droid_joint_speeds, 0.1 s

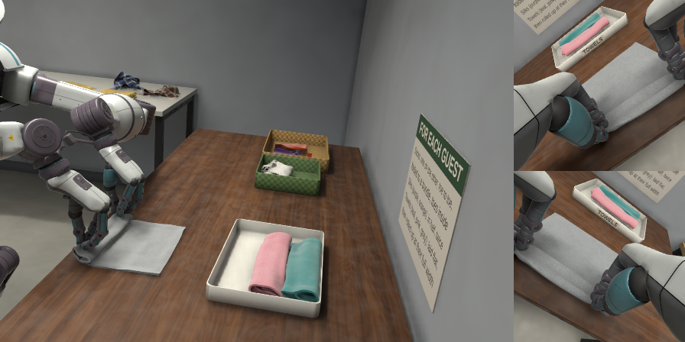R joints 137 71 -105 124 65 -65 58, 671 -297 851, -10 0 -99, 99 4 -10, 0, tips 21 48 155, 30 60 154, 6 65 155. L joints 110 20 -75 112 49 -97 77, 678 -117 850, -11 0 -99, -99 10 11, 0, tips 21 -44 155, 31 -63 155, 6 -62 155. Torso joints 291. Base. Camera 1151 -1237 1402, -10 94 -33, 99 14 9

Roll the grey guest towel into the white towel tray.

[0.21, -0.17, -0.15, -0.29, 0.52, -0.09, -0.23, 1.00, 0.000, 0.000, 0.000, 0.000, 0.000, 0.000, 0.000, 0.000, 0.000, 0.04, 0.01, 0.08, -0.22, 0.36, 0.16, -0.19, 1.00, 0.000, 0.000, 0.000, 0.000, 0.000, 0.000, 0.000, 0.000, 0.000, -0.002, 0.000, 0.000, 0.00]
